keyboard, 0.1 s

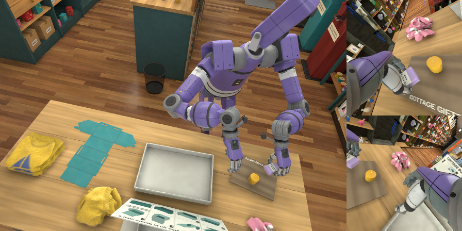R 334 885 480, 0 100 0, 26 0 -97, 65, tips 15 7 124, 21 87 126, 4 87 125, -12 88 122. L 572 966 491, 0 100 0, -28 0 96, 40, tips 16 -17 125, 21 -73 125, 4 -72 125, -13 -71 121. Base. Camera 1042, 6 77 63, 100 -8 0

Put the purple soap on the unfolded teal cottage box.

L> d3 r14 w3 e1 x15
